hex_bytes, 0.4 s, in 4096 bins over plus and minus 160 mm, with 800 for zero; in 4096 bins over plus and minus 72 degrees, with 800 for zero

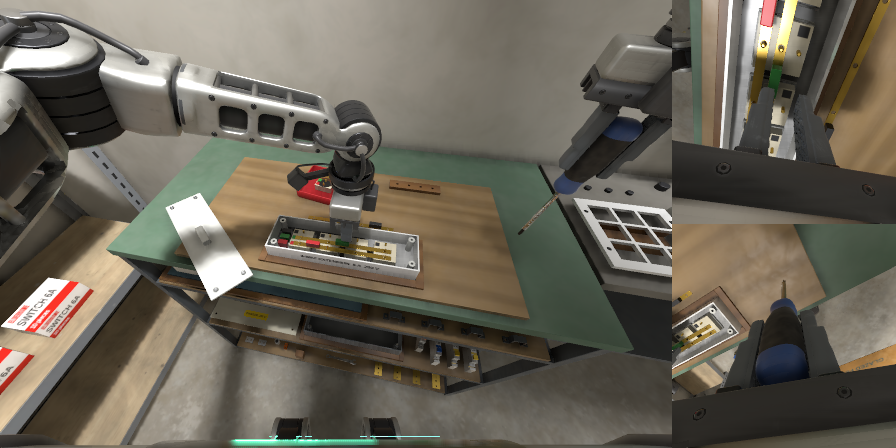R 315 185 254, 0 100 0, 88 0 -47, 29. L 23 378 298, 0 100 0, 19 0 98, 19. Base. Head 0 50. Camera 449, 0 77 64, 100 0 0

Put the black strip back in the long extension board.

800800800800800800FFF5C5AB987A7FF7FF80CD3F800800800800800
